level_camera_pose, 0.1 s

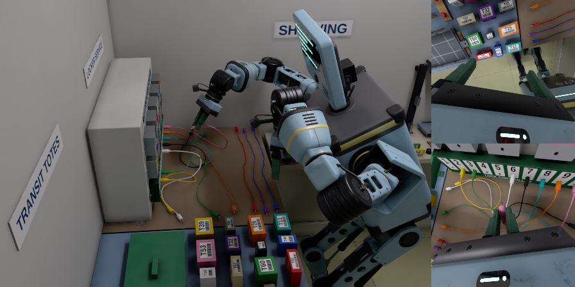R -82 863 1508, -51 81 -28, -47 1 88, 14. L 189 722 1031, 0 100 0, 41 -1 91, 110. Base. Camera 1056, 0 53 85, 100 1 0
R480716627449581472453501588014 L547681508500600500541499591110 B500500500

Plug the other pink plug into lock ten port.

R474713636445581481468501595000 L547680508500600500541500591110
